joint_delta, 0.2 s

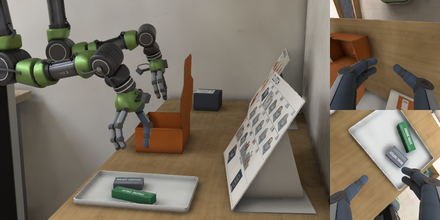R joints 14 4 99 25 -80 102, 544 -327 979, 15 -29 -95, -54 -82 17, 73, tips 0 -46 145, 12 44 147, -12 45 147. L joints 5 -4 111 -17 -90 -92, 498 238 999, 27 -36 -89, 5 93 -36, 35, tips 0 27 145, 12 -25 147, -12 -26 147. Torso joints 795. Base. Camera 904 -1536 1367, -21 95 -23, 98 22 -1

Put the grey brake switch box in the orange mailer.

R552515479517563652501t500500500m500500500 L500500500500500500499t500500500m500500500 B500500500
